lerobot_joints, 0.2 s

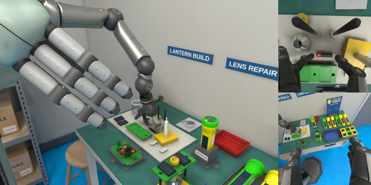R joints 115 78 -78 142 -70 11 -142, 457 -204 484, 53 43 -73, 60 -80 -3, 126, tips 0 -75 145, 23 74 147, 0 74 147, -23 74 147. L joints 85 51 -124 97 -53 -19 -93, 498 367 39, 13 14 -98, 68 -73 -1, 56, tips 0 38 145, 23 -101 131, 0 -36 146, -23 -101 131. Torso joints 840. Base. Camera 569 -464 587, -14 90 -41, 99 14 -2
{"right_j1.pos": 115.3, "right_j2.pos": 77.8, "right_j3.pos": -77.9, "right_j4.pos": 141.5, "right_j5.pos": -69.7, "right_j6.pos": 11.0, "right_j7.pos": -142.3, "right_grip.pos": 100, "right_thumb_x.pos": 0.0, "right_thumb_y.pos": -75.3, "right_thumb_z.pos": 145.1, "right_index_x.pos": 23.0, "right_index_y.pos": 73.6, "right_index_z.pos": 146.7, "right_middle_x.pos": 0.0, "right_middle_y.pos": 73.6, "right_middle_z.pos": 146.7, "right_ring_x.pos": -23.0, "right_ring_y.pos": 73.6, "right_ring_z.pos": 146.7, "left_j1.pos": 85.2, "left_j2.pos": 51.3, "left_j3.pos": -123.9, "left_j4.pos": 97.3, "left_j5.pos": -53.2, "left_j6.pos": -18.7, "left_j7.pos": -92.7, "left_grip.pos": 44, "left_thumb_x.pos": 0.0, "left_thumb_y.pos": 37.6, "left_thumb_z.pos": 145.0, "left_index_x.pos": 23.0, "left_index_y.pos": -100.6, "left_index_z.pos": 131.0, "left_middle_x.pos": 0.0, "left_middle_y.pos": -36.0, "left_middle_z.pos": 146.5, "left_ring_x.pos": -23.0, "left_ring_y.pos": -100.9, "left_ring_z.pos": 130.8, "t1.pos": 839.8, "forward.pos": 0.0, "left.pos": 0.0, "turn_left.pos": 0.0}

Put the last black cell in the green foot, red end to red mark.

{"right_j1.pos": 115.3, "right_j2.pos": 77.8, "right_j3.pos": -77.9, "right_j4.pos": 141.5, "right_j5.pos": -69.7, "right_j6.pos": 11.0, "right_j7.pos": -142.3, "right_grip.pos": 100, "right_thumb_x.pos": 0.0, "right_thumb_y.pos": -75.3, "right_thumb_z.pos": 145.1, "right_index_x.pos": 23.0, "right_index_y.pos": 73.6, "right_index_z.pos": 146.8, "right_middle_x.pos": 0.0, "right_middle_y.pos": 73.6, "right_middle_z.pos": 146.8, "right_ring_x.pos": -23.0, "right_ring_y.pos": 73.6, "right_ring_z.pos": 146.8, "left_j1.pos": 84.4, "left_j2.pos": 50.8, "left_j3.pos": -124.0, "left_j4.pos": 96.5, "left_j5.pos": -52.4, "left_j6.pos": -19.0, "left_j7.pos": -93.1, "left_grip.pos": 45, "left_thumb_x.pos": 0.0, "left_thumb_y.pos": 37.5, "left_thumb_z.pos": 145.0, "left_index_x.pos": 23.0, "left_index_y.pos": -103.8, "left_index_z.pos": 127.8, "left_middle_x.pos": 0.0, "left_middle_y.pos": -35.5, "left_middle_z.pos": 147.1, "left_ring_x.pos": -23.0, "left_ring_y.pos": -103.2, "left_ring_z.pos": 128.5, "t1.pos": 839.9, "forward.pos": 0.1, "left.pos": -0.1, "turn_left.pos": 0.0}
